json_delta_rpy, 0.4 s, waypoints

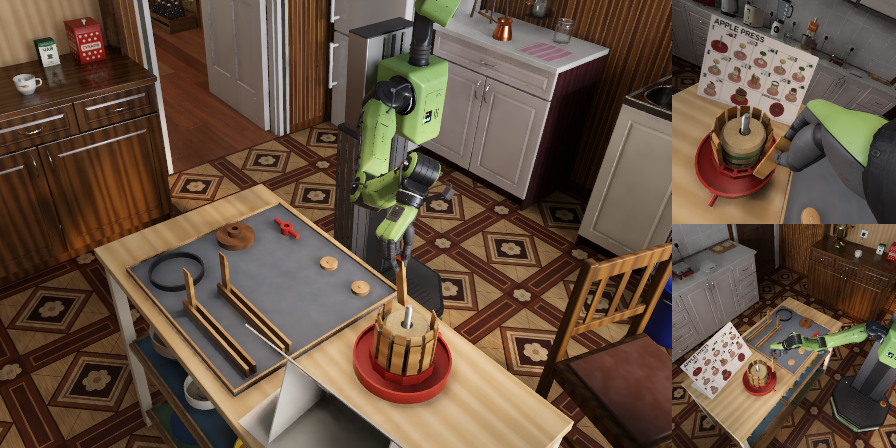R 548 -573 214, 25 -1 -97, -2 -100 1, 0, tips 16 37 124, 16 58 126, 7 44 66, -10 42 59. Base. Camera 1217 -1390 1093, -59 54 -59, 66 75 3

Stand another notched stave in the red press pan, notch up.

{"arm": {"position": {"x": -1.8, "y": -0.7, "z": 1.3}, "grip": 0.01, "thumb": {"thumb_x": 0.2, "thumb_y": 5.3, "thumb_z": -0.9}, "index": {"index_x": 0.5, "index_y": -5.0, "index_z": -1.4}, "middle": {"middle_x": 0.0, "middle_y": 0.0, "middle_z": 0.1}, "ring": {"ring_x": 0.0, "ring_y": 0.1, "ring_z": -0.4}}, "base": {"forward": 21.0, "left": 1.0, "turn_left": 5.7}}
